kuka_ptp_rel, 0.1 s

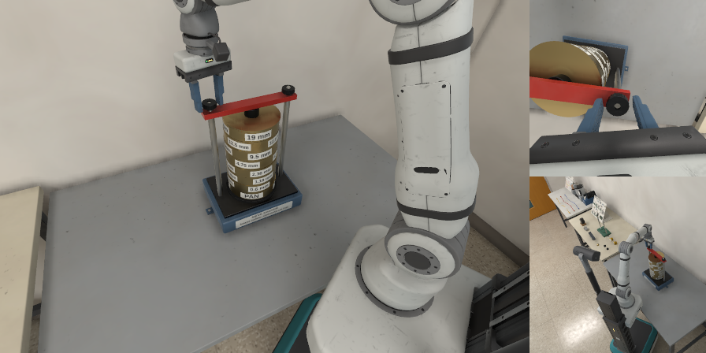R joints 2 18 89 0 73 -166, 584 -15 1152, 0 0 -100, 27 96 0, 46. Torso joints 508. Base. Camera 150 394 1489, 39 -59 -70, -82 -57 3

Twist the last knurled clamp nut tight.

PTP_REL {A1 0.00, A2 0.03, A3 -0.03, A4 0.01, A5 0.01, A6 0.05}
GRIP(17.9)
